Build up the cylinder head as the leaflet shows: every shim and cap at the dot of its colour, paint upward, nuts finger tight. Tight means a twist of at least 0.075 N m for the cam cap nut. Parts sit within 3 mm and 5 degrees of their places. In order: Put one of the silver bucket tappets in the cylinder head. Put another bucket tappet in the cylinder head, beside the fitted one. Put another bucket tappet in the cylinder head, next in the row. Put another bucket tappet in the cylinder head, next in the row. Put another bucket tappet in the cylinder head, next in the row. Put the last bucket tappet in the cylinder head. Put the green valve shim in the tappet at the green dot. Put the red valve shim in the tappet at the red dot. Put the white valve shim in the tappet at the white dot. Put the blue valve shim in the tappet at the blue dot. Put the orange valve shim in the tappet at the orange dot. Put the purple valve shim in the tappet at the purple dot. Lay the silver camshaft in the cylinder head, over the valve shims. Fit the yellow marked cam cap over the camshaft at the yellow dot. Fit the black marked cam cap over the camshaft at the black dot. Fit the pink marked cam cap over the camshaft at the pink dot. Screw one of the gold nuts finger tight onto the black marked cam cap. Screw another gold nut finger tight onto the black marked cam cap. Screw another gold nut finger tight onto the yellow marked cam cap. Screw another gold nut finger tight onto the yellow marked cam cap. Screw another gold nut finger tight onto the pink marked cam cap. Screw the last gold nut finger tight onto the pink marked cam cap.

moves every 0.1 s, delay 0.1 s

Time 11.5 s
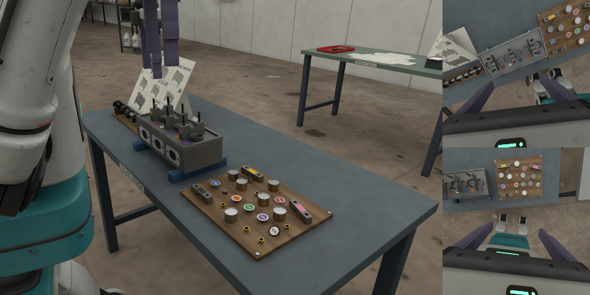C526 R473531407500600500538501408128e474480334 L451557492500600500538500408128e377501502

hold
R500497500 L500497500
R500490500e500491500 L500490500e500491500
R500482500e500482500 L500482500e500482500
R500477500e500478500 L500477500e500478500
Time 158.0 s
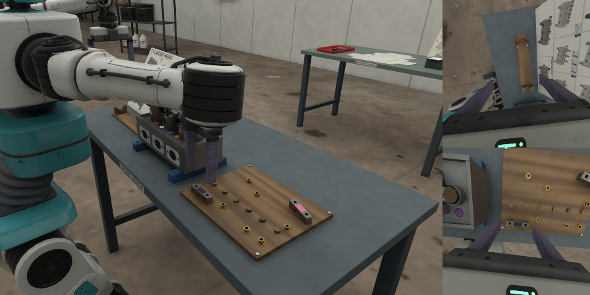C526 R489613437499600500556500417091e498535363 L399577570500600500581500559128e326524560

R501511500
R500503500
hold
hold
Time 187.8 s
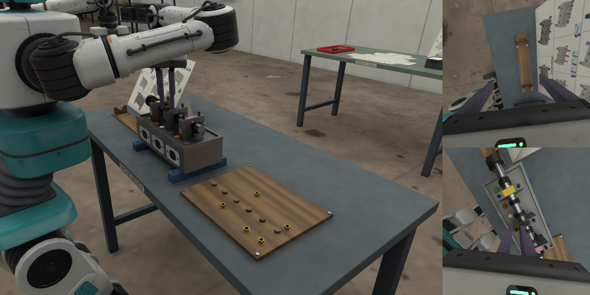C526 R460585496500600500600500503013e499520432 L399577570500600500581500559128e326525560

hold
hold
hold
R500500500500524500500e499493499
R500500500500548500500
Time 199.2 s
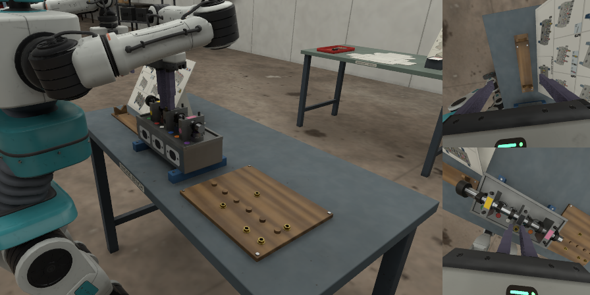C526 R460586496500600500588500453019e499518432 L399577570500600500581500559128e326524560

R500500500500467500500
hold
hold
R500500500500500500500
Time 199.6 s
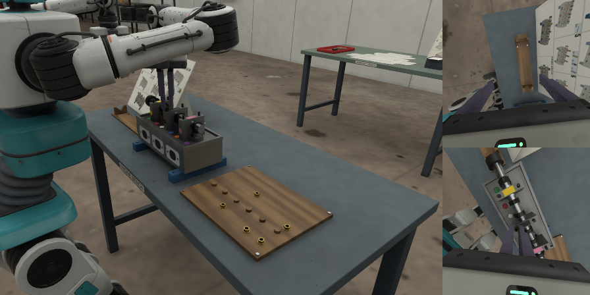C526 R460586496500600500600500502012e499520432 L399577570500600500581500559128e326525560

hold
hold
R500500500500524500500
R500500500500549500500
R500500500500557500500e498491500
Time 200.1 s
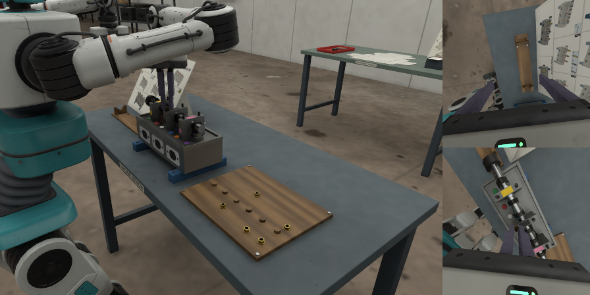C526 R460586496500600500597500477012e499519432 L399577570500600500581500559128e326525560

R500500500500557500500
R500500500500557500500
R500500500500557500500
R500500500500557500500e497490499
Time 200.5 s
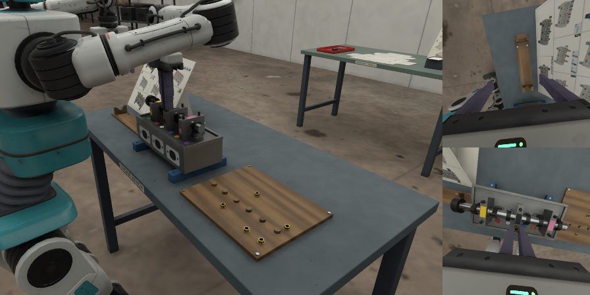C526 R460586496500600500546500411012e498516432 L399577570500600500581500559128e326524560

R500500500500557499500
R500500500500557499500
R500500500500557500500
R500500500500558500500e497489499
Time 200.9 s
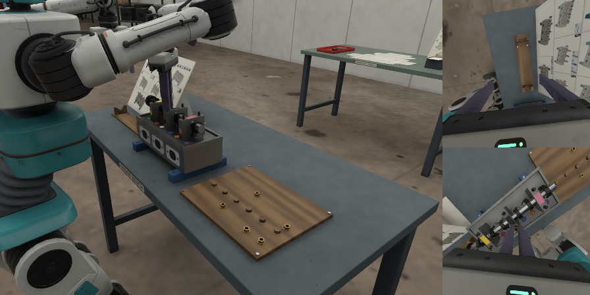C526 R460586496500600500461500408012e497512432 L399577570500600500581500559128e326525560

R500500500500558500500
R500500500501557500500
R500500500500557499500
R500500500500557500500e494487500
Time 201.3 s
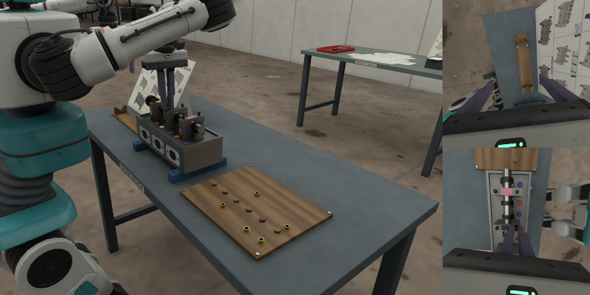C526 R460586496500600500408500460012e496509431 L399577570500600500581500559128e326524560

R500500500500557500500
R500500500500557499500
R500500500500557499500
R500500500500557499500
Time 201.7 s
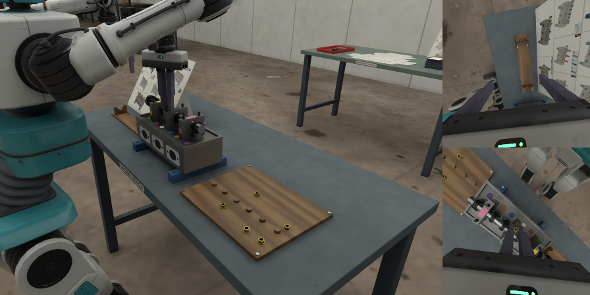C526 R460586496500600500416500554012e493502431 L399577570500600500581500559128e326525560

R500500500500558500500e492485500
R500500500500558500500
R500500500500557499500
R500500500500557499500
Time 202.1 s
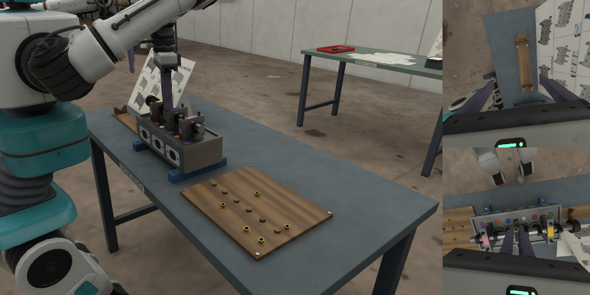C526 R460586496500600500488500599012e489496431 L399577570500600500581500559128e326524560

R500500500500553500510
R500500500500533500507
hold
hold
